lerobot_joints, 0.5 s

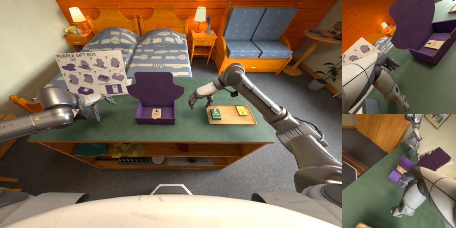R joints 38 46 -28 116 85 -83 -32, 581 -164 131, 0 1 -100, 1 100 1, 68, tips 12 9 134, 25 93 136, 7 93 136, -11 93 131. L joints 19 87 -40 133 43 -43 47, 549 355 129, 4 -2 -100, -93 35 -5, 104, tips 9 10 133, 25 -113 135, 6 -112 135, -11 -113 131. Torso joints 793. Base. Head 0 52. Camera 159 0 625, 60 0 -80, 0 -100 0
{"right_j1.pos": 37.5, "right_j2.pos": 46.1, "right_j3.pos": -27.8, "right_j4.pos": 116.2, "right_j5.pos": 85.0, "right_j6.pos": -83.0, "right_j7.pos": -31.7, "right_grip.pos": 66, "right_thumb_x.pos": 11.7, "right_thumb_y.pos": 8.7, "right_thumb_z.pos": 134.0, "right_index_x.pos": 24.6, "right_index_y.pos": 93.0, "right_index_z.pos": 135.6, "right_middle_x.pos": 6.7, "right_middle_y.pos": 93.1, "right_middle_z.pos": 135.6, "right_ring_x.pos": -11.2, "right_ring_y.pos": 93.3, "right_ring_z.pos": 131.4, "left_j1.pos": 18.7, "left_j2.pos": 86.8, "left_j3.pos": -40.2, "left_j4.pos": 132.8, "left_j5.pos": 42.6, "left_j6.pos": -42.9, "left_j7.pos": 47.4, "left_grip.pos": 100, "left_thumb_x.pos": 8.7, "left_thumb_y.pos": 10.3, "left_thumb_z.pos": 133.0, "left_index_x.pos": 25.0, "left_index_y.pos": -112.8, "left_index_z.pos": 134.7, "left_middle_x.pos": 6.4, "left_middle_y.pos": -112.4, "left_middle_z.pos": 135.1, "left_ring_x.pos": -11.1, "left_ring_y.pos": -112.6, "left_ring_z.pos": 130.9, "t1.pos": 793.3, "forward.pos": 0.0, "left.pos": 0.0, "turn_left.pos": 0.0, "pan.pos": -0.1, "tilt.pos": 52.1}

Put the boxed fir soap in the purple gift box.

{"right_j1.pos": 34.1, "right_j2.pos": 54.0, "right_j3.pos": -21.6, "right_j4.pos": 106.3, "right_j5.pos": 93.8, "right_j6.pos": -85.2, "right_j7.pos": -47.4, "right_grip.pos": 66, "right_thumb_x.pos": 11.6, "right_thumb_y.pos": 8.0, "right_thumb_z.pos": 134.1, "right_index_x.pos": 24.6, "right_index_y.pos": 93.1, "right_index_z.pos": 135.6, "right_middle_x.pos": 6.6, "right_middle_y.pos": 93.2, "right_middle_z.pos": 135.6, "right_ring_x.pos": -11.1, "right_ring_y.pos": 93.9, "right_ring_z.pos": 131.4, "left_j1.pos": 18.7, "left_j2.pos": 86.7, "left_j3.pos": -40.3, "left_j4.pos": 132.8, "left_j5.pos": 42.6, "left_j6.pos": -43.0, "left_j7.pos": 47.3, "left_grip.pos": 100, "left_thumb_x.pos": 9.0, "left_thumb_y.pos": 10.4, "left_thumb_z.pos": 133.2, "left_index_x.pos": 25.1, "left_index_y.pos": -112.8, "left_index_z.pos": 134.9, "left_middle_x.pos": 6.7, "left_middle_y.pos": -113.2, "left_middle_z.pos": 135.3, "left_ring_x.pos": -11.0, "left_ring_y.pos": -112.8, "left_ring_z.pos": 130.9, "t1.pos": 793.2, "forward.pos": 0.0, "left.pos": 0.0, "turn_left.pos": 0.0, "pan.pos": -0.2, "tilt.pos": 52.0}
